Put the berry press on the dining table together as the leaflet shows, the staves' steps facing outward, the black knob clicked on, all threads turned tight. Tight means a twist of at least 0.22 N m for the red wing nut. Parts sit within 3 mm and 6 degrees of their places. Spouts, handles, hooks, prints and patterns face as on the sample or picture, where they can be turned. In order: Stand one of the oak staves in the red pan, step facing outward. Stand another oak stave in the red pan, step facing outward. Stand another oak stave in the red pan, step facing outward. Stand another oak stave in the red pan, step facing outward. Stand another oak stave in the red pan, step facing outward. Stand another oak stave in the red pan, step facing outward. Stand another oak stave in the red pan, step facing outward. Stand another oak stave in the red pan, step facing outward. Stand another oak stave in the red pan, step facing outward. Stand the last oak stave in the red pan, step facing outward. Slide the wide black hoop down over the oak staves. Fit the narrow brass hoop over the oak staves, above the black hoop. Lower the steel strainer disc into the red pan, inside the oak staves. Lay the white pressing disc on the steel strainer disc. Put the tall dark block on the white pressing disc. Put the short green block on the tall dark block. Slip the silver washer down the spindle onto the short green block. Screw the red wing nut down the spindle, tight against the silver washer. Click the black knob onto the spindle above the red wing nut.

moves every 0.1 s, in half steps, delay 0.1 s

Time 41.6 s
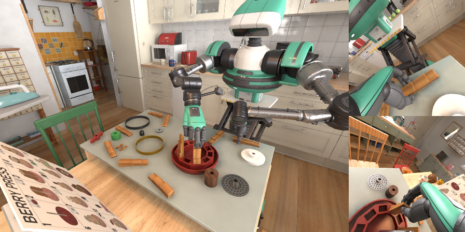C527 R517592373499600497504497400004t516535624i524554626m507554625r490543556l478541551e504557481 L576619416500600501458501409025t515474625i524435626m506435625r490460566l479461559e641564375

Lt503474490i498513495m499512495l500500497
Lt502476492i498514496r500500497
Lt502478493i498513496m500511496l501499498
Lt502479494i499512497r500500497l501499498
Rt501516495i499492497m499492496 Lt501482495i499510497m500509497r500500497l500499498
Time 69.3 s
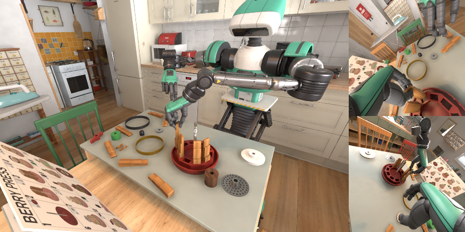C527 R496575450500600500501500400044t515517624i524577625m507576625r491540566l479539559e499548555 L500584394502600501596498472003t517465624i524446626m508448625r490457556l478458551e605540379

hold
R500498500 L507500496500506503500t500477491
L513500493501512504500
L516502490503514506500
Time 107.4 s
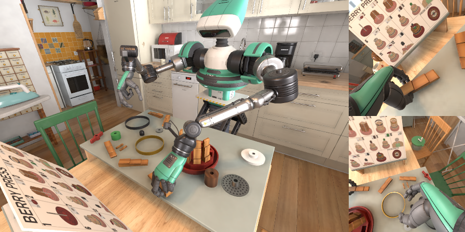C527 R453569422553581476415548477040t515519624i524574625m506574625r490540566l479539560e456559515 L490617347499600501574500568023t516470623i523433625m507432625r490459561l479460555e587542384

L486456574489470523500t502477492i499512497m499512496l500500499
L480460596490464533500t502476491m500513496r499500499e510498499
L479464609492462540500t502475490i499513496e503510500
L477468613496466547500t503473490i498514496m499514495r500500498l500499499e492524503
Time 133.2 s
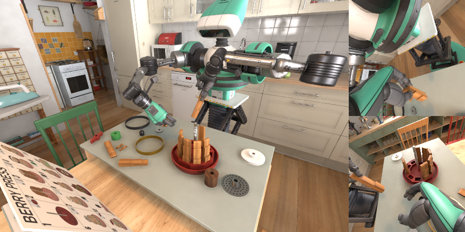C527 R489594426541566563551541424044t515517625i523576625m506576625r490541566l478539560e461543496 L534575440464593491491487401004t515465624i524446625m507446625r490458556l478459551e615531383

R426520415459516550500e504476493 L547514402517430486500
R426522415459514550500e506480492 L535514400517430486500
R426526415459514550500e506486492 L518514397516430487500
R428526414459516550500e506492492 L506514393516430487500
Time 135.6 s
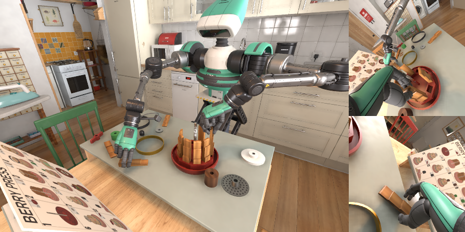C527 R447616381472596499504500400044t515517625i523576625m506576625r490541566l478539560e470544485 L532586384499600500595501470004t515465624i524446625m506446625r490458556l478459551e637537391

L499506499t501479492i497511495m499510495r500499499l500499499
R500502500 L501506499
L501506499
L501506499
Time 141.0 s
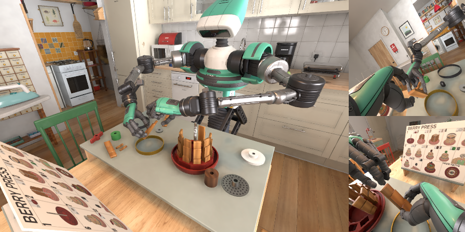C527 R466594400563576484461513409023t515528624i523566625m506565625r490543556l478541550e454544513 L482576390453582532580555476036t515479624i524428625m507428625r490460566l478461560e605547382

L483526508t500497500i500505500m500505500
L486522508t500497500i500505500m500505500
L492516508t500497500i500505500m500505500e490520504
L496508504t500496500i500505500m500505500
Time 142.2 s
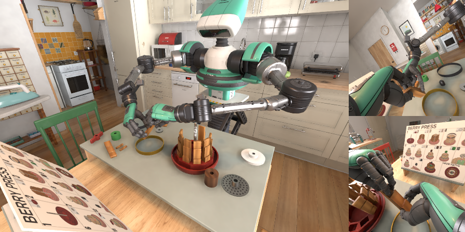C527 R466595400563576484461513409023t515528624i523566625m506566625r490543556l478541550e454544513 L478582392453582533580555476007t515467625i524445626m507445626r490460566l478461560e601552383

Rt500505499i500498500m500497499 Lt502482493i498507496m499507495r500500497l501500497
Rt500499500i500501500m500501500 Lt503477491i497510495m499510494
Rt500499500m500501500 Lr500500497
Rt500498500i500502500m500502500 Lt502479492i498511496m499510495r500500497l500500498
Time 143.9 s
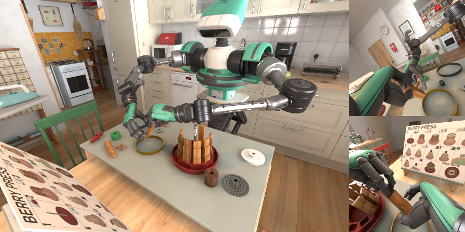C527 R466594400563576484461513409044t515517624i524576625m506576626r490540566l478539559e454544513 L478582392453582533580555476004t515465624i524446625m506446625r490458556l478459551e601552383

R476480507501502501500 L501498501500502500500
R462482510506508508500 L507498504497504497500i496511495r500499500
R446492514508514517500 L516496510492510494500
R429508517514520525500 L531496517483518489500
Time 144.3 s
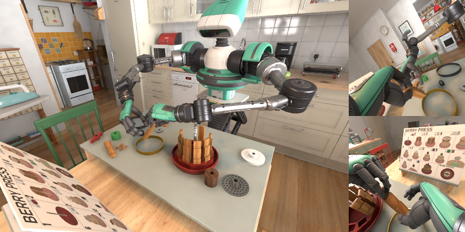C527 R461591401561578484459514410044t515517624i524576625m506576626r490541566l479539559e453542514 L479582393454583533580554475004t515465624i524446625m506446625r490458556l478458551e601551383

R417524518518526533500 L545498528475528480500
R408536518523532540500e504458487 L558500538467538473500
R405542518523534542500e508458477 L566502544460544469500
R404544520524534544500 L569504541460544469500
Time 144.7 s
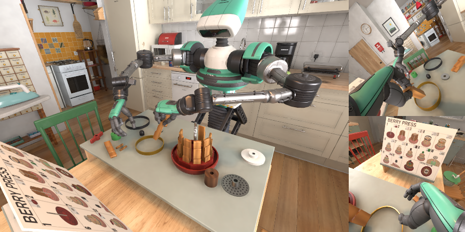C527 R443596405540591485441513421044t515517624i524576625m506576626r490541566l479539559e453535514 L488582398470592525579539452004t515464624i522446625m506446625r490457556l478458551e602545382

R405542518523534542500 L568504534462542470500
R417540516521530538500 L561510521472534475500e496468499
R432536511517524531500 L548508508479524482500
R456528507513516521500 L534508497489514489500
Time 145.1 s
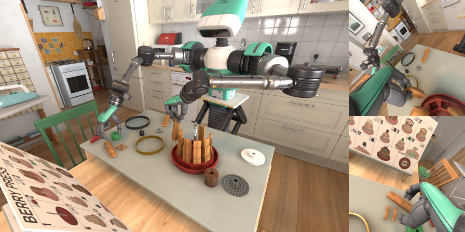C527 R423604409510599495422505438044t515517624i524576625m506576626r490541566l479539559e456531507 L502583404494600505566508425004t515464624i522446625m506446625r490457556l478458551e602537382

R477518503507508513500 L520502494
R492512503503504506500 L510502496
R497506503500502503500 L504500499
hold
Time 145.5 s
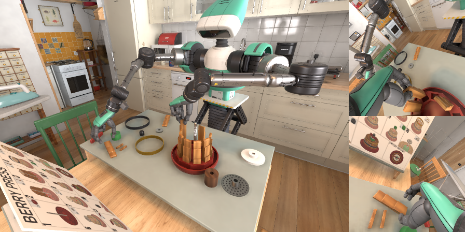C527 R416609411500600500417500445044t515517624i524576625m506576626r490541566l479539559e458533502 L507585403499600500562501421004t515464624i522446625m506446625r490457556l478458551e603536382

R500500500
hold
hold
hold
hold
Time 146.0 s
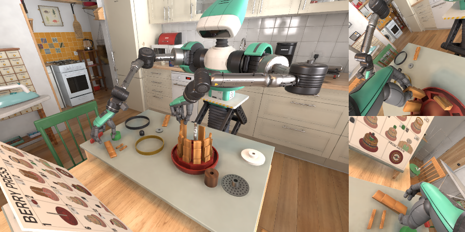C527 R416609411499600500416499445044t515517624i524576625m506576626r490541566l479539559e458533502 L508585403499600501562501421004t515464624i522446625m506446625r490457556l478458551e603536382

R501510499e504498493 L503500494500502500500
R501522499 L507502490t501479492m500509496
R501532499 L510504487503502500500
R501538501 L508506489504502499500
R501530501 L504504493
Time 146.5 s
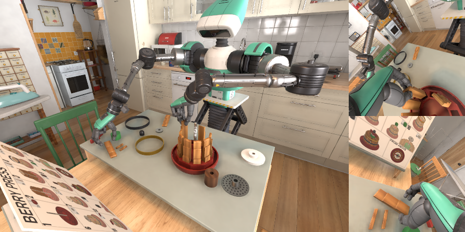C527 R416613410499600500416500445044t515517624i524576625m506576626r490541566l479539559e458535501 L509585401499600501561502421004t514464624i522446625m506446625r490457556l478458551e604537382

R500520500 L501504499
L500506500
L500506500
L500506500
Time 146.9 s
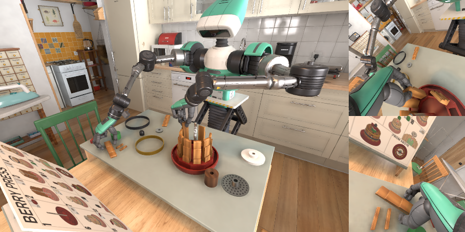C527 R416618410499600500416500445044t515517624i524576625m506576626r490541566l479539559e459537500 L509586400500600503560502420004t514464624i522446625m507445625r490457556l478458551e604537382

L501506501
L501506501
hold
L500506500
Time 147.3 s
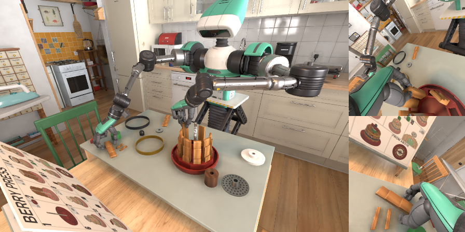C527 R416618410499600500416499445044t515517624i524576625m506576626r490541566l479539559e459537500 L509587400500600503560502420003t513464624i522446625m507445625r490457556l478458551e604538382

R500502500
hold
R500500500 L501506499
hold
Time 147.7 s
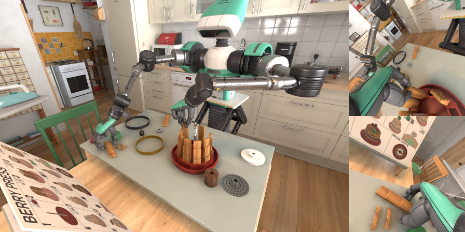C527 R416618411499600500416499445044t515517624i524576625m506576626r490541566l479539559e459537500 L509587400500600503560502420003t513464624i522446625m507445625r490457556l478458551e604538382

L501502499t504480492i499511496m499510495
L503498500
L500496500
L500494500
L500492500
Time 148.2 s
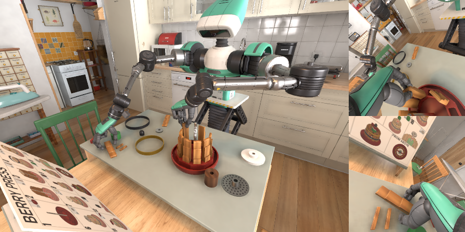C527 R416618410499600500416499445044t515517624i524576625m506576626r490541566l479539559e459537500 L509587400500600503560502420003t514464624i524446625m507445625r490457556l478458551e604538382

hold
hold
hold
L500500500501498501500
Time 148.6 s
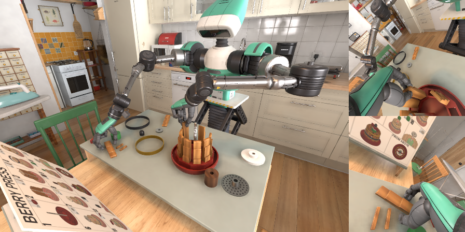C527 R416618410499600500416499445044t515517624i524576625m506576626r490541566l479539559e459537500 L509586400500600503560502420003t514464624i524446625m507445625r490457556l478458551e604538382

L500500500501494504500
L501500501501492504500
L500498503501494504500
L500500503501496501500
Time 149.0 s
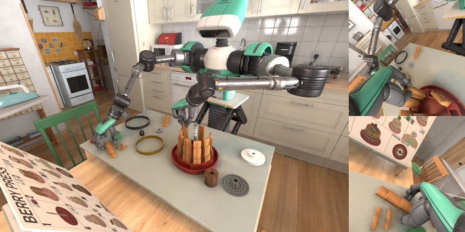C527 R416618410499600500416499445044t515517624i524576625m506576626r490541566l479539559e459537500 L509586400497600503563504423003t514464624i524446625m507445625r490457556l478458551e606538382

L500504500
L500506500
L500506500
L500506500
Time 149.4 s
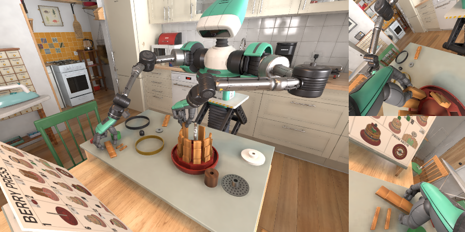C527 R416618410499600500416499445044t515517624i524576625m506576626r490541566l479539559e459537500 L509587400497600504564505423003t514464624i524446625m507445625r490457556l478458551e606538382

L500506500
hold
hold
hold
Rt500505500i500494500m500494500 L500504500
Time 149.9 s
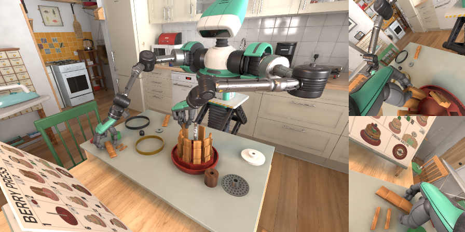C527 R416618410499600500416499445044t515517624i524576625m506576626r490541566l479539559e459537500 L509588400497600504564505423003t514464624i524446625m507445625r490457556l478458551e606539382

Rt500511500i500489500m500488500 L500508500
Rt500506500i500497500m500497499 L501514501
Rt502524494i499489497m499489496r500500498l500500498 L501518501
Rt500501500i500496500m500496500r500499500l500499500 L500518500
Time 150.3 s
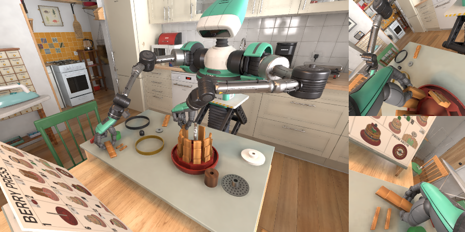C527 R416618410499600500416499445028t515526624i524569625m506569625r490541566l479539559e459537500 L509590400497600504564505423003t514464624i524446625m507445625r490457556l478458551e606540382

Ri500500501m500500501 L500512500
Rt502519494i499490497m500491497r500500499l501500500
Rt505540481i498481493m499483491r500500497l501501498
Rt506544476i497478491m499479489 L500500500
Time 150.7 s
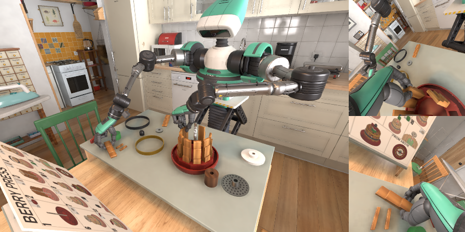C527 R416618410499600500416499445023t515529624i524566625m506567625r490540565l479539559e459537500 L509593400497600504564505423003t514464624i524446625m507445625r490457556l478458551e606541382

Rt505540479i497479492m499481491r500500497l501500497
Rt505540480i497478492m499480491r500500497l501500498
Rt504536483i498479493m499481492l500500498
Rt503530487i498482494m500484493r500500497l500500498 Lt503485495i498509496m499508496
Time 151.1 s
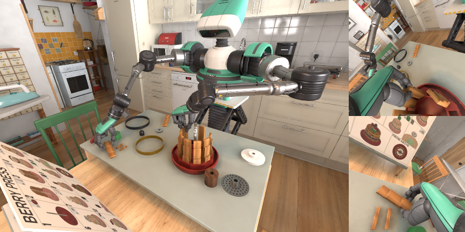C527 R416618410499600500416499445022t516530623i523567625m505566624r490540562l479539556e459537500 L509593400497600504564505423003t514464624i524446625m507445625r490457556l478458551e606541382

Rt502526490i498485496m501487495l500500498 Lt501495499i499503499m500503499
Rt501522492i499487496m501489496r500501497l500501498 Lt500501500i500499500m500499500
Rt501520494i499489497m500490497l500501498 Lt500501500i500498500
Rt501518495m499491497r500501498 Lt500501500i500498500m500498500
Rt501517495i498490498r500501498l500501498 Lt500502500i500498500m500497500
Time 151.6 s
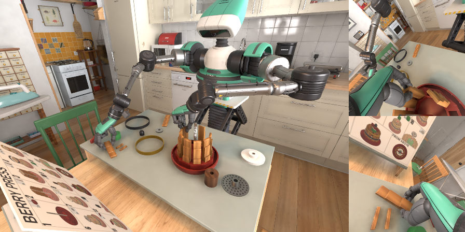C527 R416618410499600500416499445023t515529624i524566625m507567625r490540558l479540553e459537500 L509593400497600504564505423007t514466624i524445626m507444626r490457556l478458551e606541382

Ri499491498 Lt500505500i500493500m500492500r500501501l500501501
Rm500492497r500501499l500501499 Lt500511500i500487500m500488500r500500503
Rm500491497r499502499 Lt501514500i500483500m500485500r500501504l501502505
Rt501519494i499490497l500501500 Lt501510500i500488500r500503504l500501503
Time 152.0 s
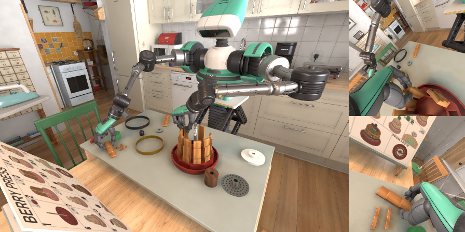C527 R416618410499600500416499445023t515529624i524566626m506567625r490541556l478541551e459537500 L509593400497600504564505423019t514471624i524438626m507437625r490458557l478459552e606541382

Lt501504500r500502506l501501506
Lt500501500l500501504
Lr500500504l501501504
Ll500500502
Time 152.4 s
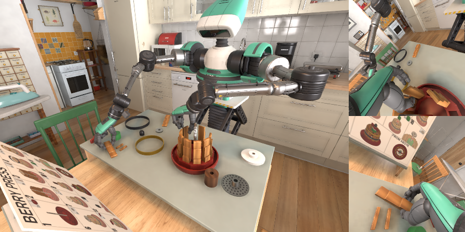C527 R416618410499600500416499445023t515529624i524566625m506567625r490543556l478542551e459537500 L509593400497600504564505423040t515481624i524426626m507426626r490460564l479461558e606541382

hold
Lr500500501
R500498500 L500498500
R500492500 L500490500
R501480501 L500480500
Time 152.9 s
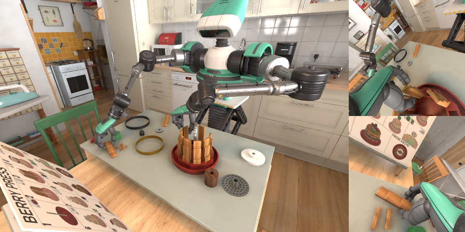C527 R416618410499600500416500445023t515529624i524566625m506567625r490543556l478542551e459537500 L509592400497600504564505423040t515481624i524426626m507426626r490460566l478461560e606541382

R511464503493502501500t503519494i498490497m499490496 L501464501e503482500
R525450506484506504500 L501452501501496501500e503478500
R547438510472510508500 L499442501504488499500e506478500
R566434513460512511500t502520493 L497442500508476497500e513482501
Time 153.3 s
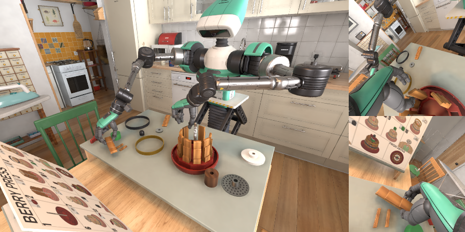C527 R419610411497600493415493448023t516529624i523566625m506566625r490543556l478542551e457533504 L509585400497600505566506425040t515481624i524426626m507426626r490460566l478461560e607538382

R586436516449516514500t502522492i499489496m500490496 L494448497516462496500e516484501
R598436516441518514500 L492456497518450496500e525484503
R606442516436518516500t502523492i499487496m500489496 L492466497523440494500e533488504
R607442511435518517500t502526490i498486496m500487495 L490466496524436496500
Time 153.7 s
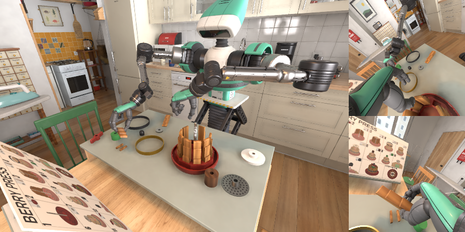C527 R437596412483589458412467465023t516529624i524566625m506566625r490543556l478542551e453528517 L507575400497599515585510448040t515481624i524426626m507426626r490460566l478461560e610534382

R612454510435518517500t503528489i498485495e499558487 L493468496525434494500
R615468510434520516500i498486496e506586463 L493472496525434494500
R617476510434520516500t503526490e520608443 L492470497524434493500
R619482508435520517500e537624432 L490468499524434493500
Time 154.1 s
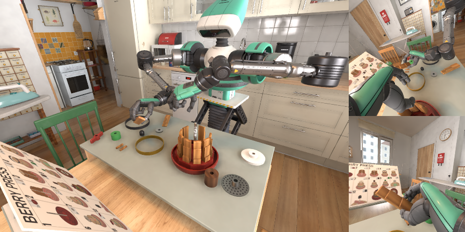C527 R459586414466559426415447497022t516529624i524566625m507567625r490543556l478542551e453539516 L505568400490595529599512494040t515481624i524426626m507426626r490460566l479461560e617531384

R607488508441518517500t502524491i498487496m499488495e549624434 L490468499525434494500
R593494508448516513500t502522493i498488497m499489496e557612443 L490472499525434494500
R568498506463512508500t502521493e549588467 L489474500525434494500
R542498503477508506500t502520493i499489497m499490496e538566487 L486476500524434493500
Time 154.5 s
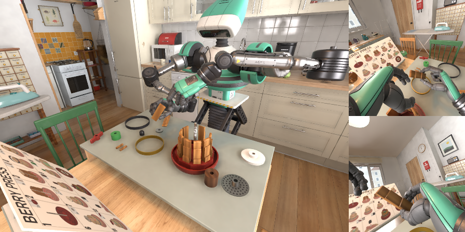C527 R479582415453523415422443528023t516529624i523566625m506566625r490543556l478542551e461562504 L503562400479590538591504541040t515481624i524426626m507426626r490460566l479461560e620527385

R518500501489504503500t502519494e523542500 L479482501524434493500
R507502501496502501500t502518494i499490497m500491497e511526503 L475490503524436493500
R503500500499500501500t502519494e506512503 L475496503521446496500
L477502503517456497500
